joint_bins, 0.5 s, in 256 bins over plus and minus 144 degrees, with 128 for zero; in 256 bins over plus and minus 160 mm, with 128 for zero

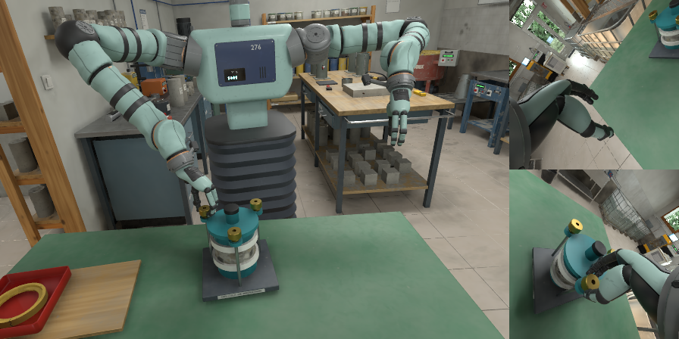R joints 92 58 -126 113 27 -23 93, 430 -170 173, -1 0 -100, 77 64 -1, 21, tips 6 22 104, 21 53 105, 6 57 105. L joints 40 90 -45 123 85 -57 48, 421 312 301, 0 0 -100, -94 33 0, 56, tips 13 -5 105, 21 -73 106, 6 -73 105. Torso joints 428. Base. Camera 1098 -128 574, -90 11 -42, 16 99 -7

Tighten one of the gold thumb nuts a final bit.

125 126 134 133 140 101 151 9 132 128 127 128 127 127 128 127 128 128 129 128 128 129 128 128 177 128 128 128 128 128 128 128 128 128 125 128 128 128
